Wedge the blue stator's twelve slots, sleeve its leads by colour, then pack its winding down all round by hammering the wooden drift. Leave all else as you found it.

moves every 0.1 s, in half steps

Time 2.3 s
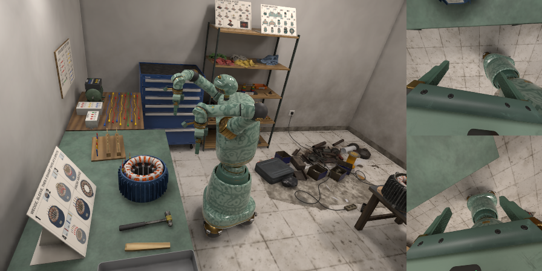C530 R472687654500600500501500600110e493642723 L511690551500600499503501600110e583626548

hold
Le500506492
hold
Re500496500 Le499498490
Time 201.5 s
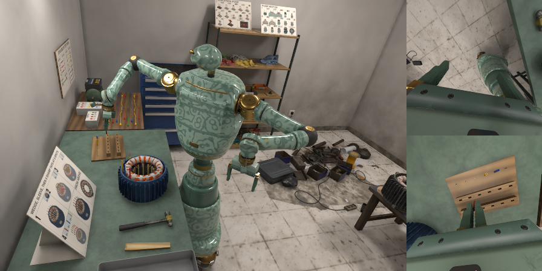C530 R372702595486599496472500596006e403613658 L561686474500600500413500549110e629630500

R582468418500490500500
R580468417498490499500
R580470417498490499500
R580470417501490498500
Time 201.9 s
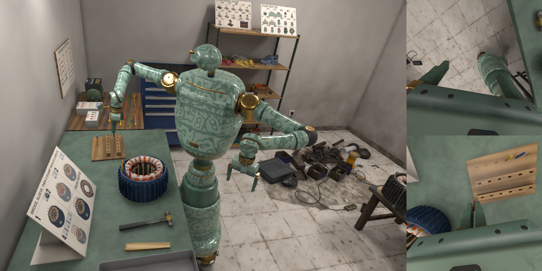C530 R389695577486599494464500593006e398618651 L561686474500600500413500549110e629630500

R580468415501490498500
R579468414500490500500
R575470413500492500500e468558403
R568474409500492500500
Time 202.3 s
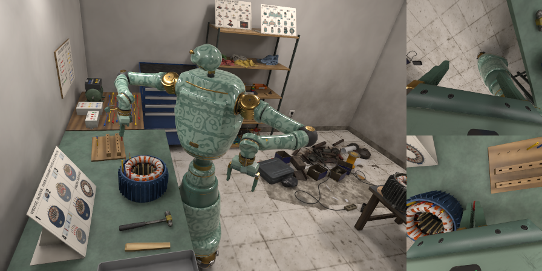C530 R404690561487599494459500591006e391631634 L561686474500600500413500549110e629630500

R562476403500490500500
R552482396500492500500
R537486390500494500500
R523492386500494500500
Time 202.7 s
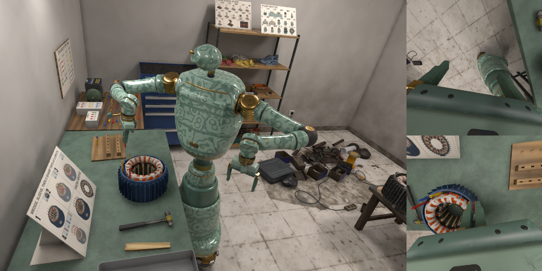C530 R416685536487599494453499588006e389638607 L561686474500600500413500549110e629630500

R514500388
R507512409
R503520438
R500516470
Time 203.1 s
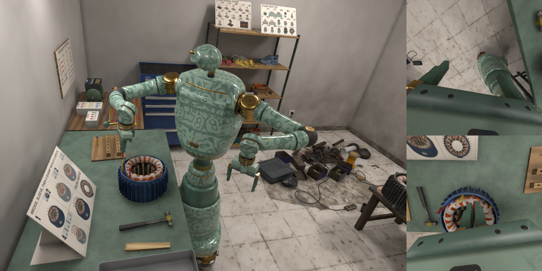C530 R418688518487599494452499588006e393641588 L561686474500600500413500549110e629630500

R499506493497500501500
hold
R499500502
hold
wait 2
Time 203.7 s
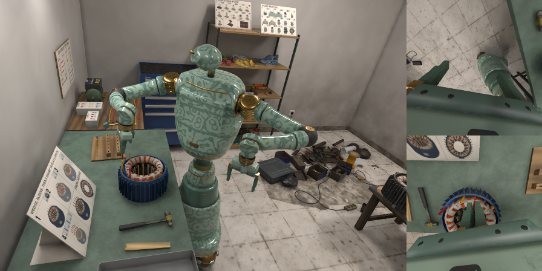C530 R417688518487599493452500588006e394642587 L561686474500600500413500549110e629630500

hold
hold
R500506500
R498514499
R498516499
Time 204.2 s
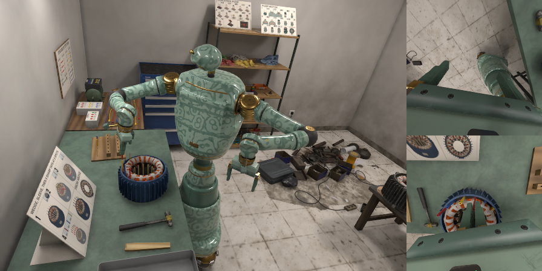C530 R417690518487599493452500588006e394643587 L561686474500600500413500549110e629630500

R500516500
R500522500
R500528500499500497500
R499530502
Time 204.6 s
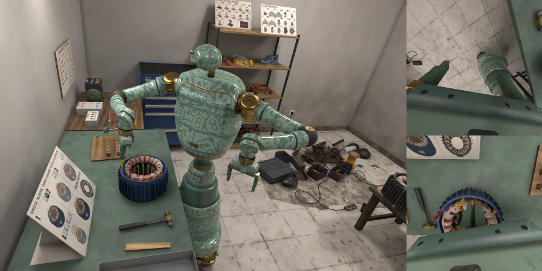C530 R417695517488599493452500588006e395646588 L561686474500600500413500549110e629630500

R499528502
R500518500
hold
hold
hold
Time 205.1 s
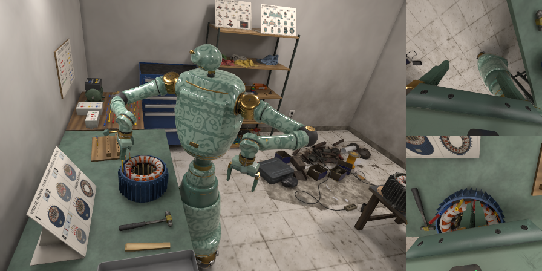C530 R417698518488599493452500588006e395648589 L561686474500600500413500549110e629630500

R500502500500500500514
hold
hold
hold
